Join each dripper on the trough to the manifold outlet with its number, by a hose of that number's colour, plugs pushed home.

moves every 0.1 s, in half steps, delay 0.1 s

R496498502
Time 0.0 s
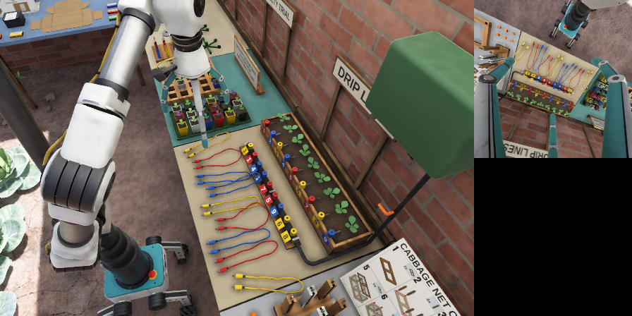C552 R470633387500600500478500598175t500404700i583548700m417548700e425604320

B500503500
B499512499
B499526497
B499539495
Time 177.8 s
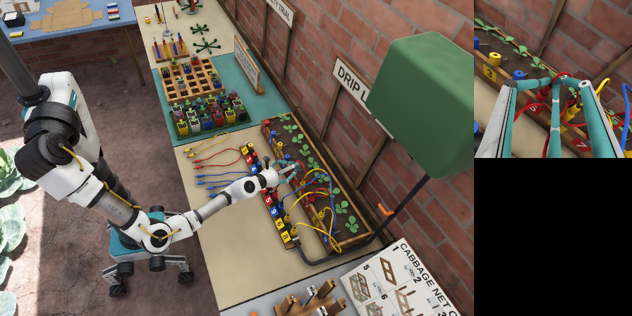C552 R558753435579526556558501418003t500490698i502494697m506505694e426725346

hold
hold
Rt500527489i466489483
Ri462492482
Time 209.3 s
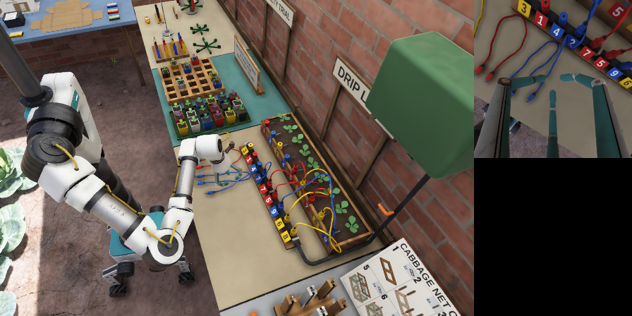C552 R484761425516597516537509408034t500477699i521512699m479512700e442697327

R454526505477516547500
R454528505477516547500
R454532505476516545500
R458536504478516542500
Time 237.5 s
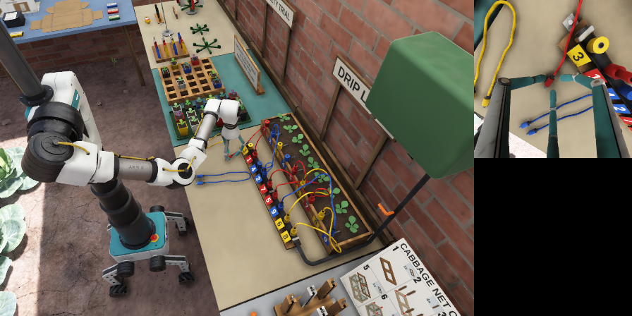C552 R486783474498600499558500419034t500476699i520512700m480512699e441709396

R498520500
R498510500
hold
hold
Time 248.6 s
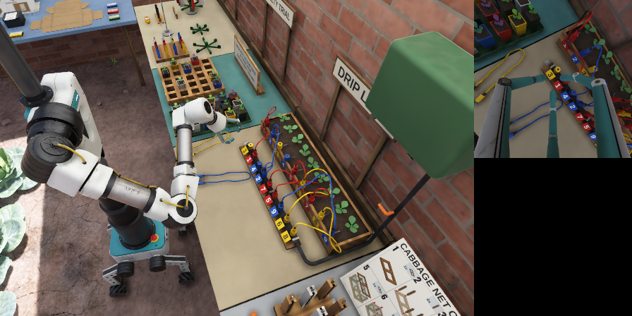C552 R485743472536587534571498430035t500476700i521512699m479512699e446708365

R382554548466512542500
R382556548466512542500
R382560548466512542500e474508613
R384562548466512542500e469508610
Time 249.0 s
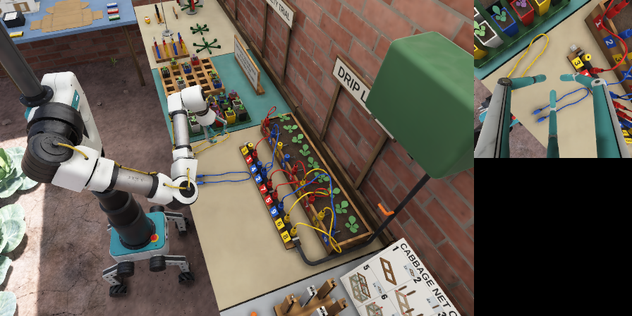C552 R466752478517597515567500426035t500476700i521512699m479512699e443710383

R384566546466512542500e467504606
R388568546468512542500e476490597
R396570541472510537500e491474583
R409570536475510533500e491474569
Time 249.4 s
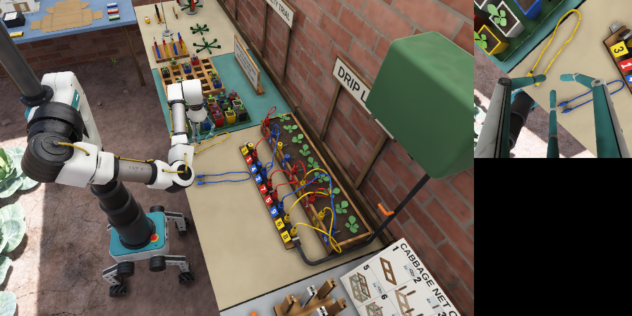C552 R447763484495600497562500422035t500476700i521512699m479512699e439709399

R430572525480508524500e485488550
R453570515488506515500
R473558507
R486544501
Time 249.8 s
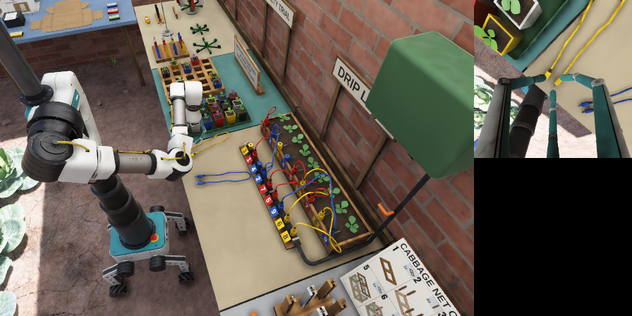C552 R436774487482598487559500419035t500476700i521512699m479512699e437708405

hold
R496512500
hold
hold
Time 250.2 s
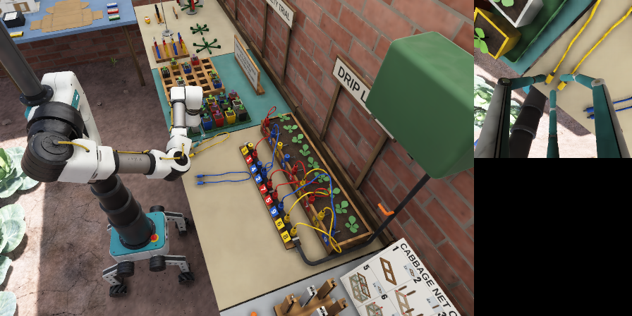C552 R434778487482597487559500419035t500476700i521512699m479512699e436710405

hold
hold
R498506498
R496514498500502502500
R496526496
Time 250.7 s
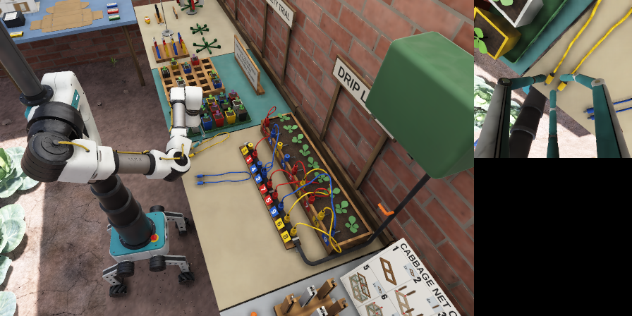C552 R434779487482597487559500419035t500476700i521512699m479512699e436710405

R494532497500504502500
R494536497
R492534497
R492528497
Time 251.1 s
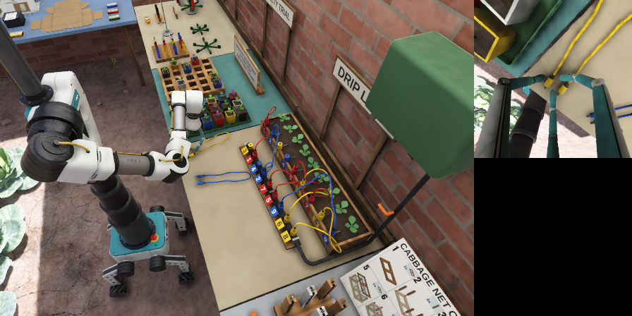C552 R434784486480597487557501418035t500476700i521512699m479512699e434712405

R494520499
hold
Rt500503500i500499501m502499500
R494508499498500502500t500505500i499498502m504498500
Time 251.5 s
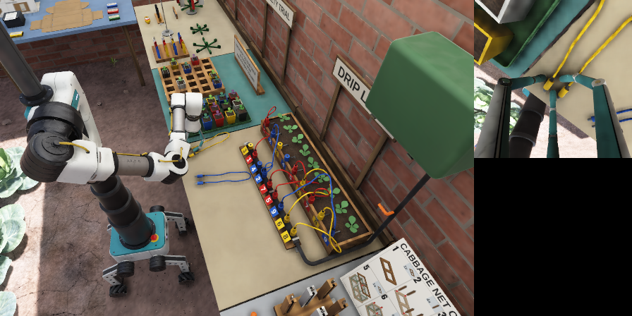C552 R434786486481597487557500418032t500477700i519512698m480512699e434713405

Rt500505500m504498500
Rt500505500i499499502m504498500
Rt500505500i499499502m504498500
Rt500505500i500499502m504498500
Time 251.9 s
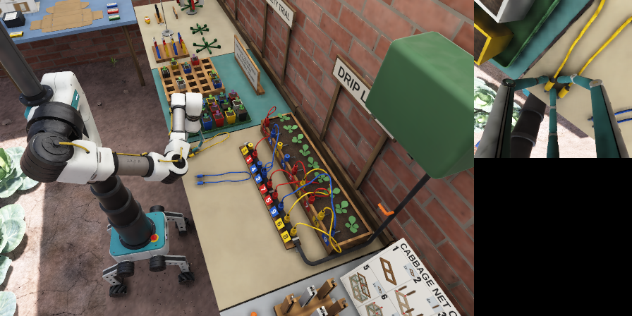C552 R433786486481597487557500418020t500484700i513509698m485509699e433713405

R496506498t500501500i500499502m499500500
Rt500499500i500499502m499500500
Ri500499502
Rt500504499i501499501m504497499
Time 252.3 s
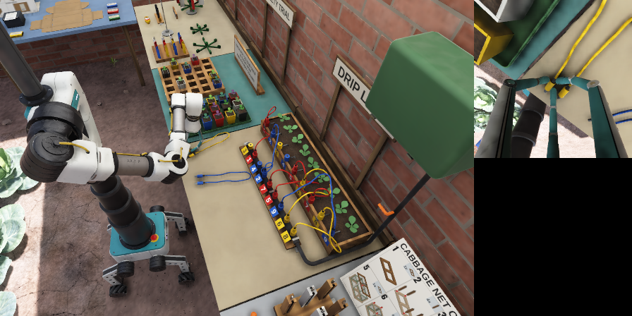C552 R433786486481597487557500418017t500484700i510507698m485510700e433713405

Rt500513496i492494497m514491495
Rt500520492i484489492m522486490
Rt500522491i480486490m521485490
Rt500521492i482486491m518485491
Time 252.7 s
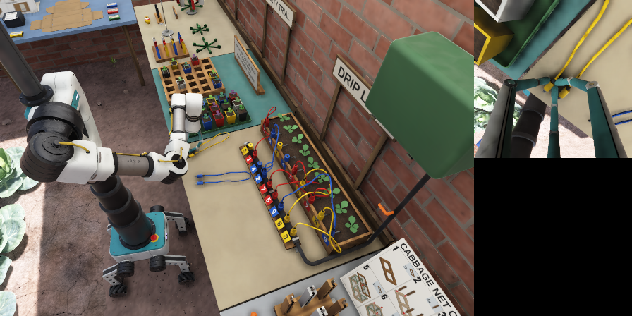C552 R433787486480597487557501418008t500487698i505507696m495508696e433713405

hold
hold
R498494498
R500484498
R504466498502500496500
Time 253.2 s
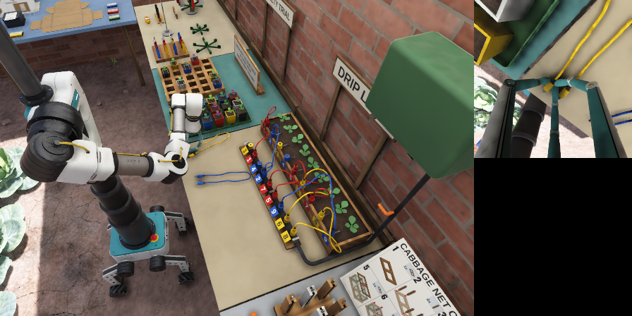C552 R433787486480597487557501418007t500487698i505507696m496508696e433713405

R512450499505500491500t500514496i491491496m508490496e521486486
R528444495510498483500e529486469
R541446492515498472500t500515495e533486454
R557452488521496466500
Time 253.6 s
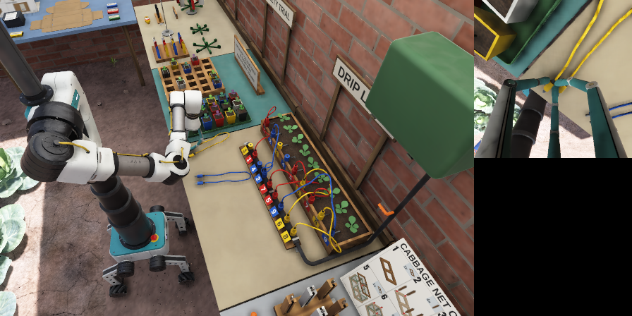C552 R436780486485598490557500418008t500487699i505507696m495508697e437711401

R567456487524496459500
R571458487526496457500
R573460484528496455500
R575462484527496453500
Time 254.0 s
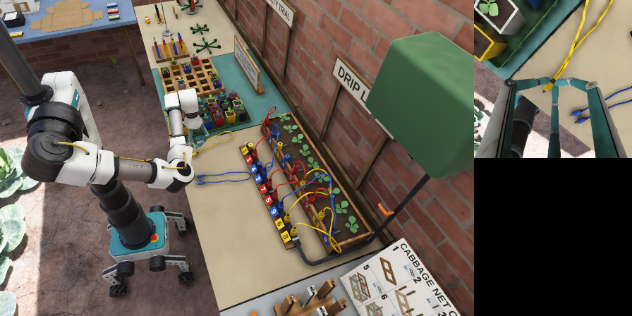C552 R449773484509600504559498419008t500487699i505507697m495508697e441710390

R575462486527496453500
R575464486527496453500e501516428
R575464488528496455500e481536430
R573468486528494455500e461554430
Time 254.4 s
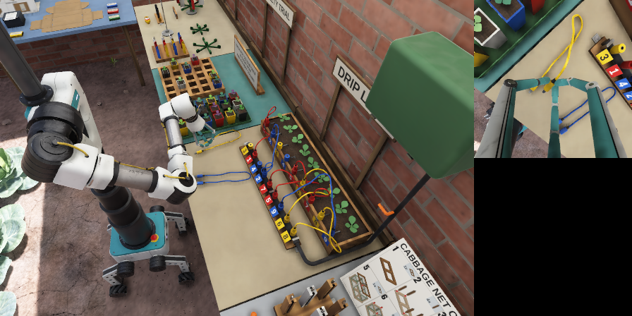C552 R461768483530594517560496420008t500487699i505507697m495508697e443712379

R575468486527494453500e449560433
R577468486527496453500t500516494i489490495m510489495e457548430
R579468486527496453500t500518494i486488494m512487494e457544432
R579468486529496453500t500520492i484487492m515486492e457538434
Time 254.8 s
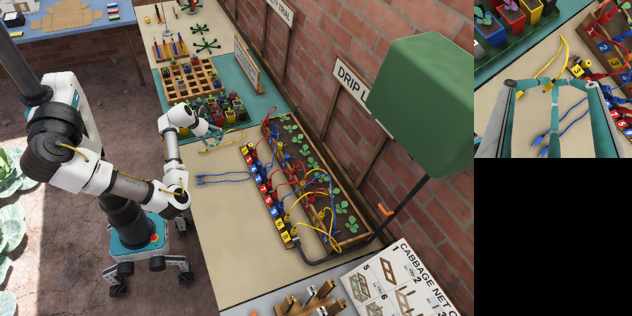C552 R474762482549581532561494421008t500487699i505507697m495508697e436720369

R579470488529496453500t500518494i487488494m512487494e447544439
R577476490529496453500t500520493i484487492m514486493e434550446
R580482492527496451500t500521492i483486491m516485492e421556460
R582492496527496451500e411560475
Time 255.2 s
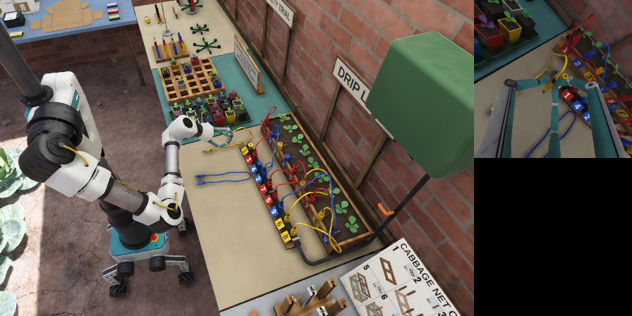C552 R488757481566561544561492421007t500487699i505507697m495508697e427727361

R584502497527496451500e402562490
R582514500527496453500e397560511
R577522502524496457500e395558533
R559534504519496466500e400550548
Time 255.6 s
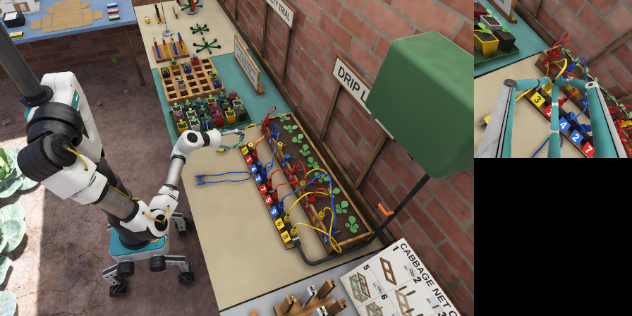C552 R503755482577536552559489420007t500487699i505507697m496508697e413736361

R541540504512496477500e413540555
R523540504e433528549
R510532503t500515495i491491495m508490495e452518539
R502520502e470510523
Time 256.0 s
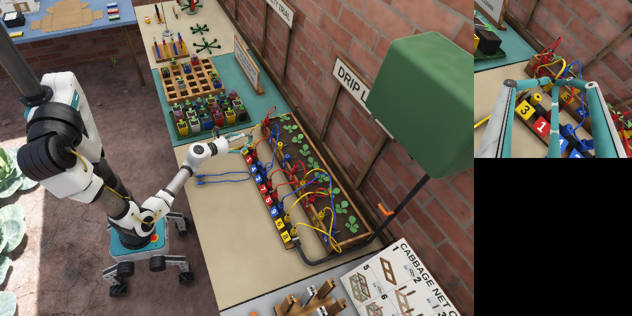C552 R510760482580523556559487421007t500487699i505507697m496508697e401742368

R500508502502500498500m508490496e485506512
hold
hold
hold
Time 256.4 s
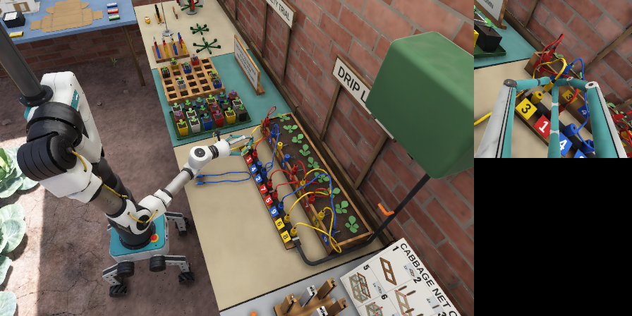C552 R510762482580522556559487421008t500487699i505507697m495508697e399742370

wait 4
R500496502
hold
hold
hold
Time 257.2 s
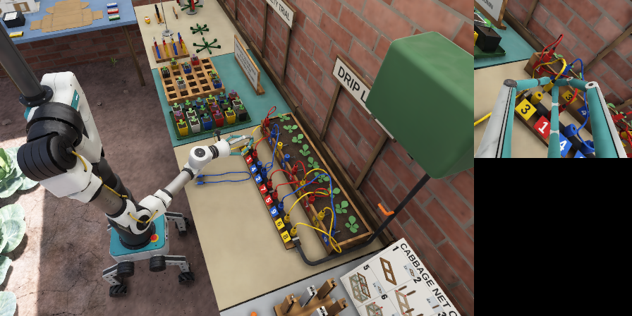C552 R510761482580522556559487421008t500487699i505507697m495508697e399742370

hold
R498500502502500498500t500518493i486488493m513487493e485504512
R498506502504500496500t500519493i485487492m514486492e468508523
R496510502503500492500e452512539
R494518503e446512546
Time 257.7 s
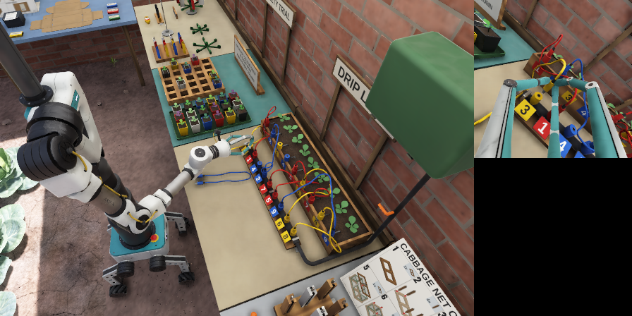C552 R511762482580520556559487420008t500487699i505507697m495508697e396743373

R494516503e458508537
Re474504523
hold
hold
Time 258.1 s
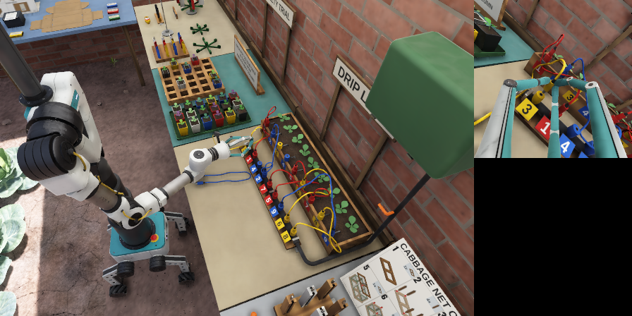C552 R510764483581518556559486420007t500487699i505507697m496508697e390744377

hold
hold
R498494500
R498488500
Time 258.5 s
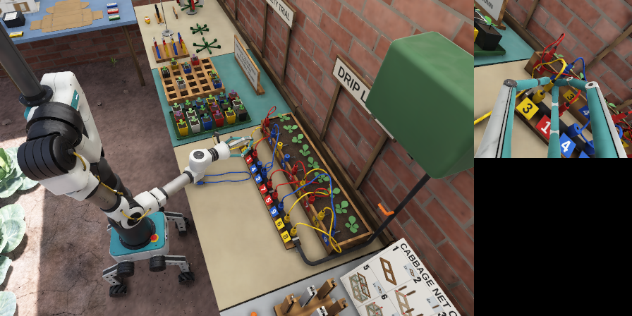C552 R510764483581518556559486420007t500487699i505507697m496508697e390744377

R498484500e491502507
R498482502e487502511
Re489502511
R498490502
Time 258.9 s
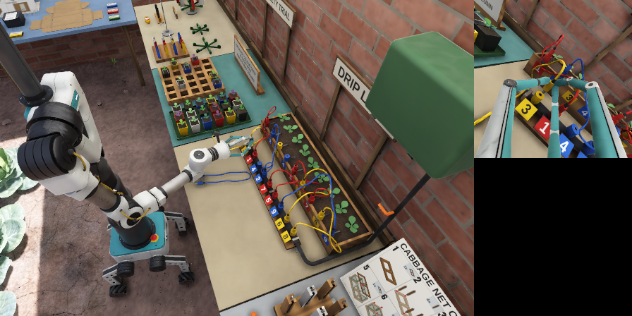C552 R510762483581518557559486420007t500487699i505507697m496508697e389744379

hold
hold
hold
hold
hold
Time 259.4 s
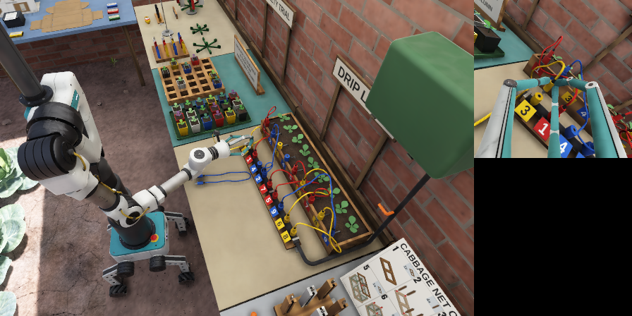C552 R510762483581518556559486420007t500487699i505507697m496508697e388744379

hold
R496500500
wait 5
R502496498 B499502500
R503496494 B498504500
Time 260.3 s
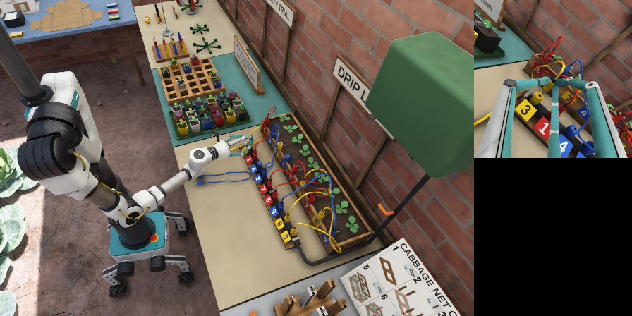C552 R510762483581518556559486420007t500487699i505507697m496508697e388745379

R507496489 B497506500
R509498487 B497508500
R512498481 B496510500
R516498476 B495512500
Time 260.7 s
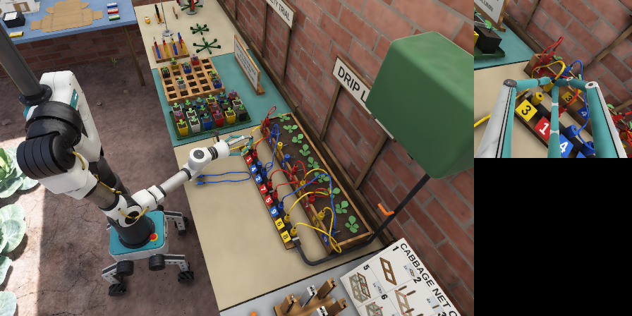C552 R510762483581518556559486420007t500487699i505507697m496508697e387745381

R517498472e512498477 B494513500
R519498470e513498474 B494514500
R521498466e515498472 B493514500
R522498464e515498472 B493515500
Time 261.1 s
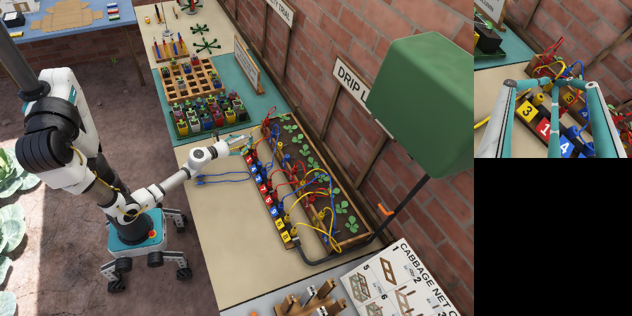C552 R509762484581518556559486420007t500487699i505507697m496508697e385744382

R522496464e515498472 B493515500
R522496464e513498474 B493515500
R523498465e513498474 B493515500
R521496466e512498477 B494515500
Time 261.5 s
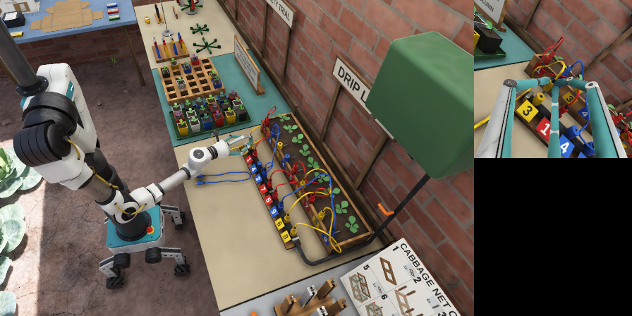C552 R509762484581518556559486420007t500487699i505507697m496508697e384744384

R519498468e512496479 B495514500
R519498472e510496481 B495512500
R515496474e509496485 B495510500
R514496476e507498487 B496508500
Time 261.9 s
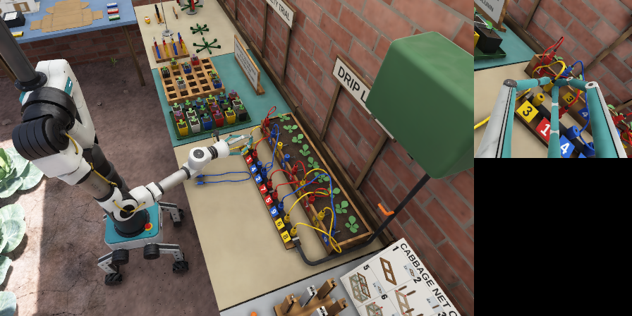C552 R510762484581518556559486420007t500487699i505507697m496508697e383743385

R510496481e505498489 B497507500
R509498485e505500493 B498505500
Re504500496 B498503500
hold
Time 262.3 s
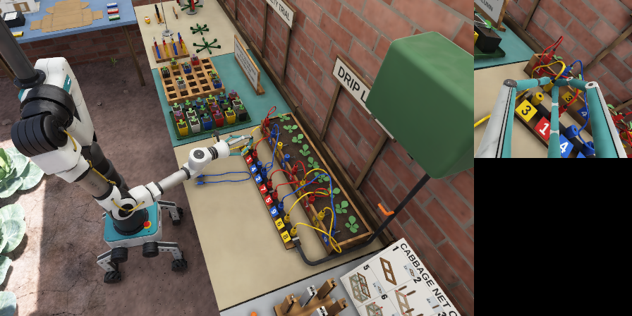C552 R510762483581518556559486420007t500487699i505507697m496508697e382743386

hold
hold
hold
hold
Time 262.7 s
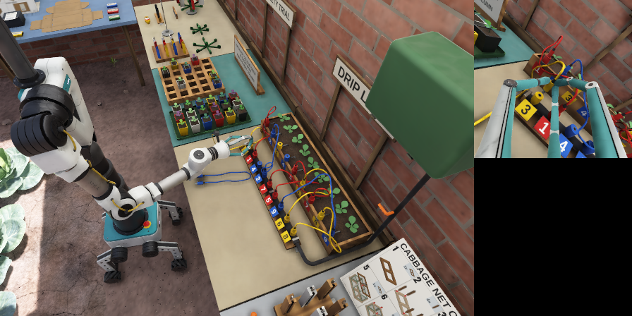C552 R510762482581518556559486420007t500487699i505507697m496508697e382743385

R498498502
R498502502
R500504502502500498500
R498510502
R498514502
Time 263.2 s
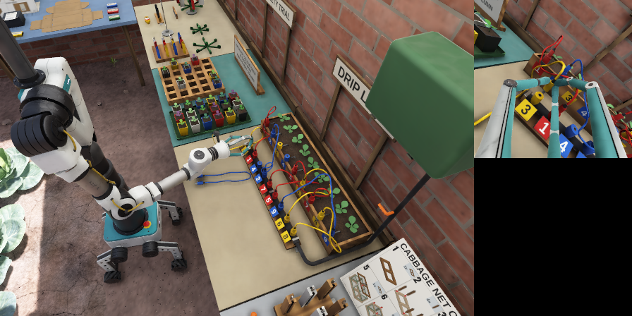C552 R510762482581517557559486420007t500487699i505507697m496508697e379744390

R496518502502500498500e454506577
R498518502
R496518502i485486492m513486493
R498514502
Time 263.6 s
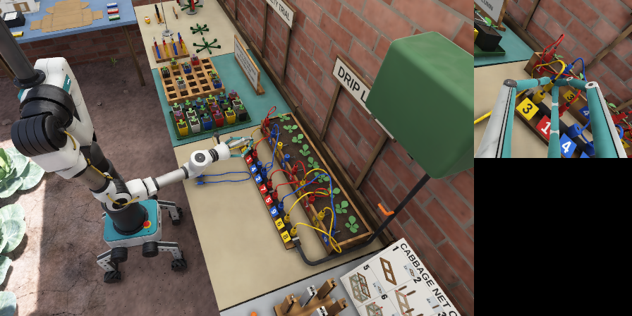C552 R510765483581516557559486420007t500487699i505507697m496508697e373745400

R498510500500502500500
R498508500
Rt500521492i482486490m514486492
Rt500524490i479484488m517484490
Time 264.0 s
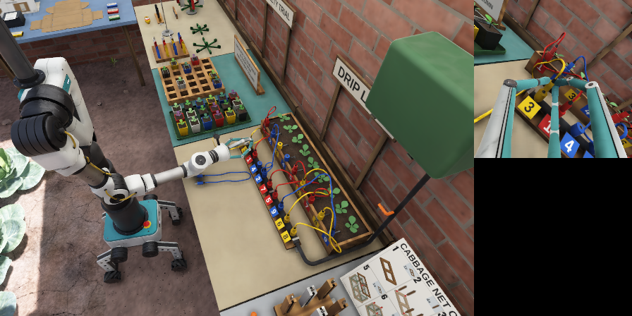C552 R510766483581515557558486420007t500487699i505507697m496508697e371745404

Rt500526489i476482486m520482488
Rt500527489i474481485m522481488
hold
Ri475481485m521481488
R498508500
R498514498
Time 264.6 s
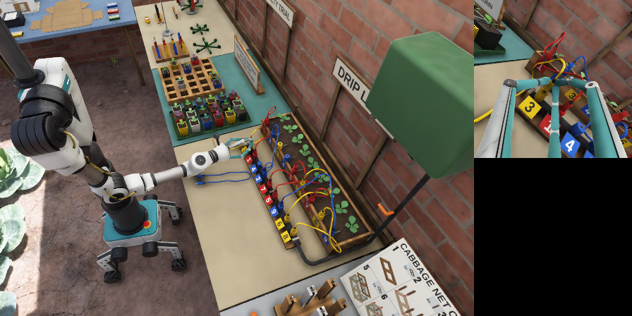C552 R510766483581515556558487420007t500487698i505507697m497508696e371745404

R500524496
R499532494
R499536492
R499542490
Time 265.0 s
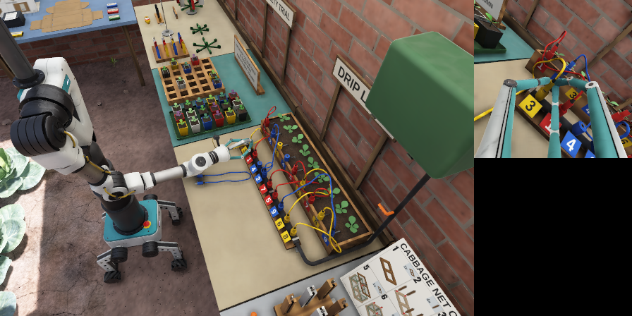C552 R510768483581514557558487420007t500487698i506507697m497508696e370744408

R499542486i473481485m518480489
R500542484i473482486m520481487
R500536484
hold
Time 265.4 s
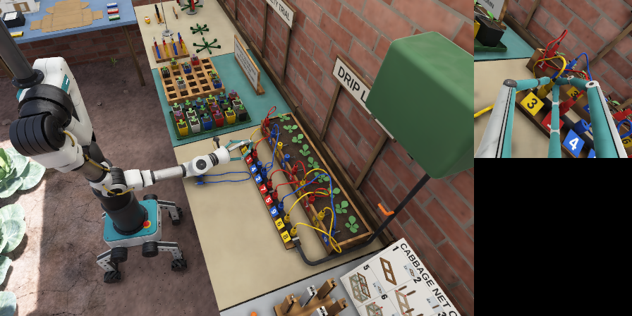C552 R510770482581513557559487420008t500487699i508506697m499508696e369743411

R500534484
hold
hold
hold
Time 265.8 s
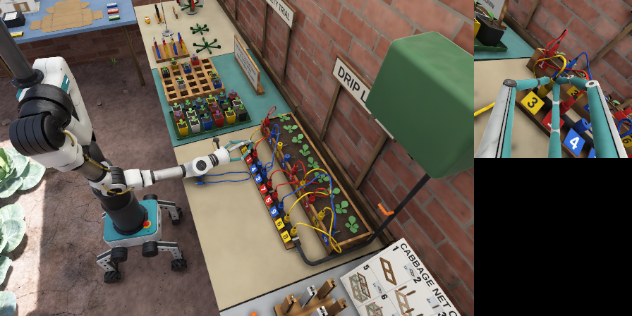C552 R510770482581513557559487420010t500487699i510506698m504508694e369744411

hold
R501520492
R500512496t500521492i476487489m511488493
R498504498t500507498i492495497m503495498
R498498502t500499500i501500500m499500500
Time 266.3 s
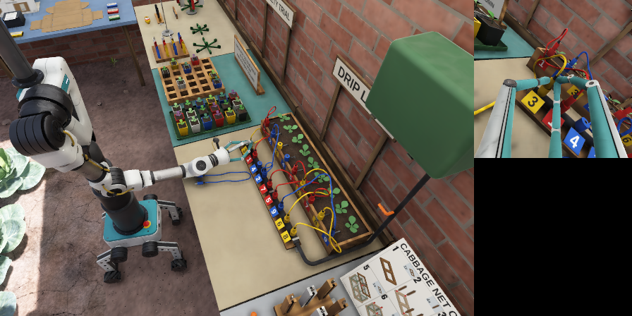C552 R509770482581514557559487420011t500487699i511506699m505508694e369744409

Rt500499500i501500500
R498496502t500499500i501500500m497501501
Rt500498500i501500500m497502501
Rt500495500i504502500m491504502
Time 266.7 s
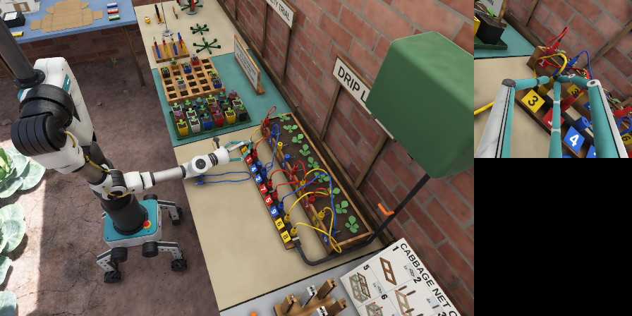C552 R510770482581516556558487420014t500484699i514507699m504508694e369744407

Rt500491500i507505500m483504503
Rt500494500i506504500m483502504
Rt500499500i503502500m487501503
Rm493500502
